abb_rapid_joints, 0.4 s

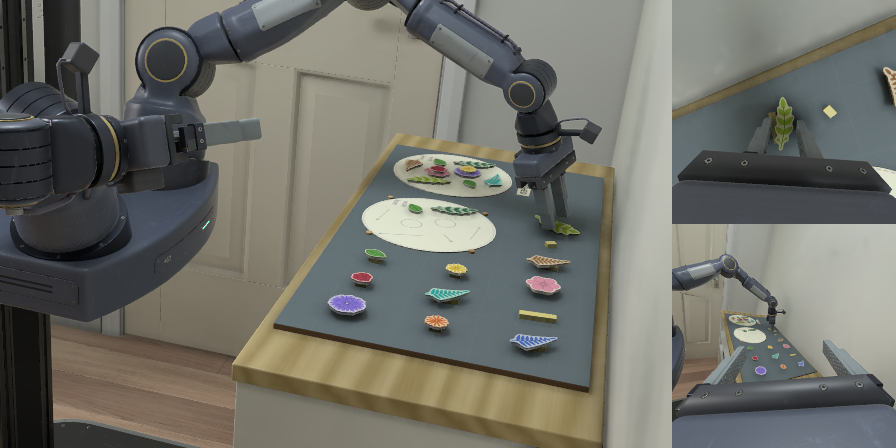R joints -65 -60 -71 100 7 71 78, 353 -372 307, 51 86 -7, 81 -45 38, 110. L joints 6 57 5 58 -37 49 -11, 696 270 37, 32 8 -94, -39 -90 -21, 35. Torso joints 457. Base. Camera 724 -1320 653, -22 89 -39, 96 27 8
T_ROB_R: MoveAbsJ [-64.5,-59.8,-70.5,99.8,6.5,70.8,78.1], vmax, fine, tool0;
T_ROB_R: g_MoveTo 110.0;
T_ROB_L: MoveAbsJ [5.9,56.6,5.3,58.5,-36.6,48.9,-11.4], vmax, fine, tool0;
T_ROB_L: g_MoveTo 35.1;
Set_torso [457.1];
Set_base [0.0,0.0,0.0];

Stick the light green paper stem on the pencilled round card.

T_ROB_L: MoveAbsJ [6.0,57.8,5.0,57.4,-36.8,48.8,-11.4], vmax, fine, tool0;
